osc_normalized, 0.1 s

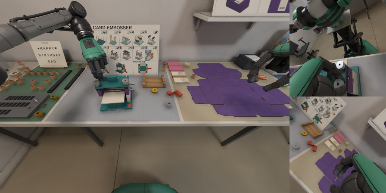R 421 -338 214, 0 0 -100, 98 20 0, 24, tips 15 27 125, 23 66 126, 6 67 126, -10 41 66, -21 39 59. L 567 210 145, -2 -1 -100, 84 54 -2, 15, tips 19 -31 124, 24 -58 124, 6 -64 125, -10 -43 56, -22 -42 51. Base. Head 0 32. Camera 198 1 387, 69 0 -72, 0 -100 0

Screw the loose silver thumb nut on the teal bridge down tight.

[0.000, 0.000, 0.000, 0.000, 0.000, 0.000, 0.49, 0.000, 0.000, 0.000, 0.000, 0.000, 0.000, 0.000, 0.000, 0.000, 0.000, 0.000, 0.000, 0.000, 0.000, 0.000, 0.000, 0.000, 0.000, 0.000, 0.000, 0.000, 1.00, 0.022, 0.058, 0.034, 0.004, -0.027, 0.010, 0.000, -0.032, 0.014, 0.000, 0.000, 0.000, 0.000, 0.000, 0.000, 0.000, 0.000, 0.000, 0.000, 0.000]
